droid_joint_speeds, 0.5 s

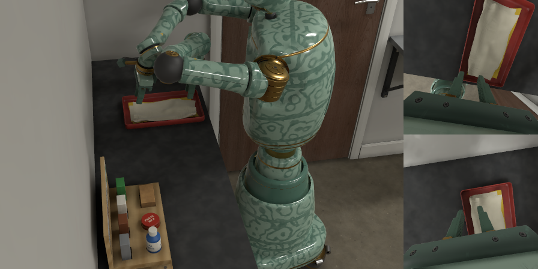R joints 111 -8 -106 71 -115 90 -148, 533 90 968, 26 -2 -96, 34 -94 11, 31. L joints 115 20 -103 128 114 -88 152, 355 34 967, 15 -6 -99, 31 -94 10, 31. Torso joints 289. Base. Camera 126 1614 2047, 9 -78 -63, -99 -12 0

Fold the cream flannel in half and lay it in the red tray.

[-0.20, -0.11, -0.21, -0.09, -0.16, -0.10, 0.17, 0.72, -0.41, 0.02, -0.14, -0.01, -0.64, 0.11, 0.06, 0.71, 0.002, 0.000, 0.000, 0.000]
